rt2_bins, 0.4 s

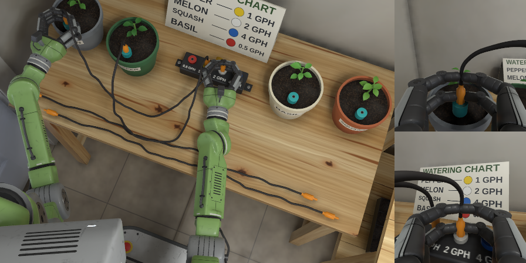R 716 -24 877, 97 24 1, 24 -97 0, 0, tips 19 -6 128, 18 5 129, -18 12 128, -18 -12 129. L 654 423 972, 100 -3 2, -3 -100 1, 0, tips 18 9 129, 18 -7 130, -18 -11 128, -18 13 129. Base. Camera 102 -175 2226, 27 10 -96, 36 -93 0

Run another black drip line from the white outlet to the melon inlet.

0 128 128 127 128 128 128 255 128 128 128 128 128 128 128 128 128 128 128 128 128 128 127 128 128 128 255 128 128 128 128 128 128 128 128 128 128 128 128 128 128 128
